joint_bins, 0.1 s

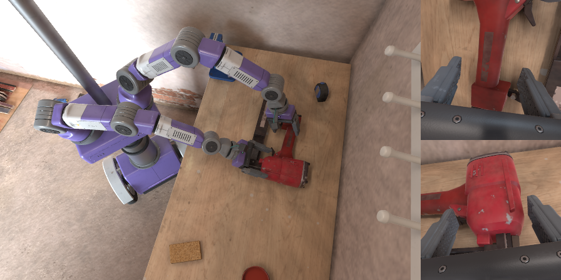R joints -54 90 -20 39 141 -1 44, 564 438 75, 63 66 -40, 74 -67 5, 94. L joints 28 32 -18 73 6 41 79, 497 574 92, 38 15 -91, -73 -56 -39, 77. Torso joints 195. Camera 796 155 1084, -38 14 -91, 49 87 -8

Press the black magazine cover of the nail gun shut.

133 135 142 114 124 121 116 146 136 121 130 134 132 128 118 100 128
